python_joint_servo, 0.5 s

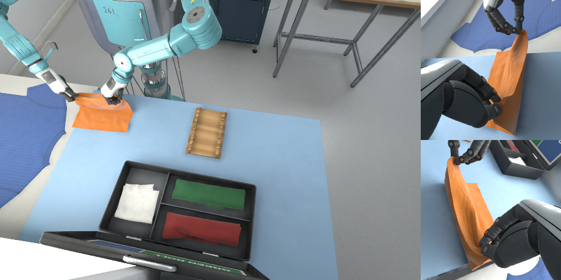R joints 51 61 -67 119 67 -55 16, 386 -189 952, -21 5 -98, 74 67 -12, 0, tips 15 44 122, 22 51 124, 4 54 124. L joints 96 27 -118 113 59 -37 61, 381 9 964, -22 -5 -98, -69 72 12, 0, tips 15 -44 122, 22 -56 125, 4 -55 124. Torso joints 390. Base. Camera 894 441 1683, -46 -4 -89, -14 99 3
right.servo_j([0.897, 1.059, -1.172, 2.073, 1.175, -0.958, 0.280])
right.gripper.move(0.000)
right.move_thumb(0.015, 0.044, 0.122)
right.move_index(0.022, 0.051, 0.124)
right.move_middle(0.004, 0.054, 0.124)
left.servo_j([1.681, 0.464, -2.062, 1.978, 1.021, -0.647, 1.063])
left.gripper.move(0.000)
left.move_thumb(0.015, -0.044, 0.122)
left.move_index(0.022, -0.056, 0.125)
left.move_middle(0.004, -0.055, 0.124)
torso.move(0.390)
base.move(0.000, 0.000, 0.000)

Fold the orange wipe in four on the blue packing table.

right.servo_j([0.790, 1.141, -1.183, 2.220, 0.944, -0.859, 0.397])
right.move_thumb(0.017, 0.055, 0.117)
right.move_index(0.021, 0.044, 0.120)
right.move_middle(0.004, 0.051, 0.123)
left.servo_j([1.569, 0.502, -2.014, 2.138, 0.671, -0.820, 1.266])
left.move_thumb(0.017, -0.056, 0.117)
left.move_index(0.020, -0.045, 0.121)
left.move_middle(0.004, -0.052, 0.123)
torso.move(0.392)
